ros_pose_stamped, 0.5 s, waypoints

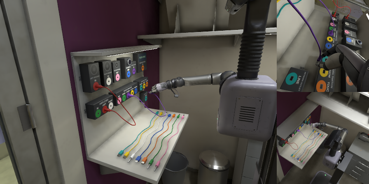R 548 -364 183, 85 -18 -50, 34 91 26, 5, tips 13 28 105, 13 53 105, 6 38 52, -8 36 47. Base. Camera 143 675 534, 42 -86 -30, -90 -43 -4
pose: {position: {x: 0.5475, y: -0.3637, z: 0.1833}, orientation: {x: 0.216, y: 0.839, z: 0.024, w: 0.499}}
gripper: {position: 0.0049}
thumb: {thumb_x: 0.0127, thumb_y: 0.0278, thumb_z: 0.1046}
index: {index_x: 0.0128, index_y: 0.0529, index_z: 0.1052}
middle: {middle_x: 0.0058, middle_y: 0.0379, middle_z: 0.0524}
ring: {ring_x: -0.0081, ring_y: 0.0358, ring_z: 0.0469}
base: {forward: 0.0000, left: 0.0000, turn_left: 0.000}

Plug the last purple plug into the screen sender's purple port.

pose: {position: {x: 0.5345, y: -0.2844, z: 0.3005}, orientation: {x: 0.040, y: 0.872, z: 0.037, w: 0.486}}
gripper: {position: 0.0000}
thumb: {thumb_x: 0.0145, thumb_y: 0.0435, thumb_z: 0.0994}
index: {index_x: 0.0154, index_y: 0.0373, index_z: 0.0994}
ring: {ring_x: -0.0081, ring_y: 0.0350, ring_z: 0.0474}
base: {forward: -0.0004, left: -0.0003, turn_left: 0.000}
